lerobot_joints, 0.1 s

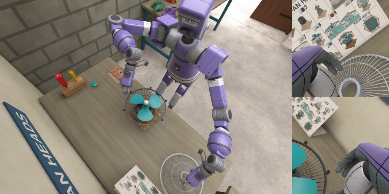R joints 116 49 -92 126 66 -69 59, 450 -81 306, 1 0 -100, 92 40 1, 38, tips 15 21 124, 24 74 126, 6 74 125, -10 40 65. L joints 45 50 -5 62 62 -62 -25, 530 516 112, 0 -1 -100, -100 7 0, 70, tips 15 -4 125, 24 -89 125, 6 -89 125, -10 -40 66. Torso joints 492. Base. Camera 760 291 1040, -41 -30 -86, -70 71 8
{"right_j1.pos": 115.7, "right_j2.pos": 49.4, "right_j3.pos": -91.8, "right_j4.pos": 125.8, "right_j5.pos": 65.6, "right_j6.pos": -68.8, "right_j7.pos": 58.5, "right_grip.pos": 40, "right_thumb_x.pos": 14.7, "right_thumb_y.pos": 20.5, "right_thumb_z.pos": 124.3, "right_index_x.pos": 23.9, "right_index_y.pos": 73.7, "right_index_z.pos": 125.6, "right_middle_x.pos": 6.3, "right_middle_y.pos": 73.6, "right_middle_z.pos": 125.0, "right_ring_x.pos": -9.9, "right_ring_y.pos": 39.9, "right_ring_z.pos": 65.5, "left_j1.pos": 45.3, "left_j2.pos": 50.4, "left_j3.pos": -5.1, "left_j4.pos": 62.5, "left_j5.pos": 61.7, "left_j6.pos": -61.7, "left_j7.pos": -25.1, "left_grip.pos": 73, "left_thumb_x.pos": 15.0, "left_thumb_y.pos": -3.8, "left_thumb_z.pos": 124.5, "left_index_x.pos": 23.9, "left_index_y.pos": -89.1, "left_index_z.pos": 125.4, "left_middle_x.pos": 6.0, "left_middle_y.pos": -89.1, "left_middle_z.pos": 125.2, "left_ring_x.pos": -10.0, "left_ring_y.pos": -40.5, "left_ring_z.pos": 65.7, "t1.pos": 492.3, "forward.pos": 0.0, "left.pos": 0.0, "turn_left.pos": 0.0}

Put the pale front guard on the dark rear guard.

{"right_j1.pos": 116.5, "right_j2.pos": 57.3, "right_j3.pos": -89.5, "right_j4.pos": 119.6, "right_j5.pos": 77.5, "right_j6.pos": -63.1, "right_j7.pos": 35.4, "right_grip.pos": 40, "right_thumb_x.pos": 14.9, "right_thumb_y.pos": 20.3, "right_thumb_z.pos": 124.1, "right_index_x.pos": 24.3, "right_index_y.pos": 74.0, "right_index_z.pos": 125.1, "right_middle_x.pos": 6.3, "right_middle_y.pos": 74.0, "right_middle_z.pos": 125.2, "right_ring_x.pos": -9.9, "right_ring_y.pos": 39.9, "right_ring_z.pos": 65.6, "left_j1.pos": 45.1, "left_j2.pos": 50.2, "left_j3.pos": -5.3, "left_j4.pos": 62.6, "left_j5.pos": 60.8, "left_j6.pos": -61.1, "left_j7.pos": -24.1, "left_grip.pos": 73, "left_thumb_x.pos": 15.1, "left_thumb_y.pos": -4.6, "left_thumb_z.pos": 124.5, "left_index_x.pos": 23.8, "left_index_y.pos": -88.6, "left_index_z.pos": 125.4, "left_middle_x.pos": 6.0, "left_middle_y.pos": -88.8, "left_middle_z.pos": 125.2, "left_ring_x.pos": -9.9, "left_ring_y.pos": -40.5, "left_ring_z.pos": 65.4, "t1.pos": 492.4, "forward.pos": 0.0, "left.pos": -0.1, "turn_left.pos": 0.0}
